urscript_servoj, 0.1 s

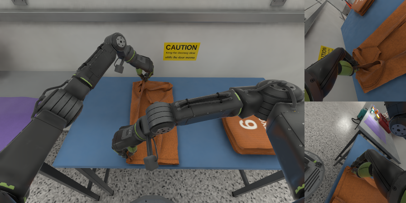R joints 82 20 -96 121 69 -51 18, 293 86 800, 0 0 -100, 4 100 0, 0, tips 14 40 125, 22 52 126, 3 50 127, -12 47 122, -28 49 109. L joints 73 9 -47 48 76 -76 -67, 646 35 853, 26 0 -97, -1 100 0, 0, tips 15 -41 125, 21 -48 125, 3 -49 126, -13 -47 122, -28 -49 109. Torso joints 304. Base. Head 0 47. Camera 103 0 1273, 68 0 -73, 0 -100 0
servoj([1.4357, 0.3507, -1.6767, 2.1097, 1.2012, -0.8819, 0.3081]) # right
rq_move(255) # right
set_thumb([0.014, 0.040, 0.125]) # right
set_index([0.022, 0.052, 0.126]) # right
set_middle([0.003, 0.050, 0.127]) # right
set_ring([-0.012, 0.047, 0.122]) # right
set_little([-0.028, 0.049, 0.109]) # right
servoj([1.2695, 0.1575, -0.8189, 0.8465, 1.3276, -1.3335, -1.1718]) # left
rq_move(255) # left
set_thumb([0.015, -0.041, 0.125]) # left
set_index([0.021, -0.048, 0.125]) # left
set_middle([0.003, -0.049, 0.126]) # left
set_ring([-0.013, -0.047, 0.122]) # left
set_little([-0.028, -0.049, 0.109]) # left
set_torso([0.304])
set_base([0.000, 0.000, 0.0000])
set_head([0.0017, 0.8188])

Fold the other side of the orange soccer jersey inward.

servoj([1.4253, 0.3531, -1.6844, 2.1079, 1.1879, -0.8768, 0.3071]) # right
set_thumb([0.020, 0.080, 0.103]) # right
set_index([0.019, 0.029, 0.115]) # right
set_middle([0.005, 0.036, 0.119]) # right
servoj([1.2510, 0.1257, -0.8280, 0.8224, 1.3131, -1.2974, -1.1898]) # left
set_thumb([0.020, -0.080, 0.102]) # left
set_index([0.018, -0.027, 0.114]) # left
set_middle([0.005, -0.036, 0.119]) # left
set_little([-0.027, -0.049, 0.109]) # left
set_base([0.000, 0.000, -0.0001])
set_head([-0.0003, 0.8199])
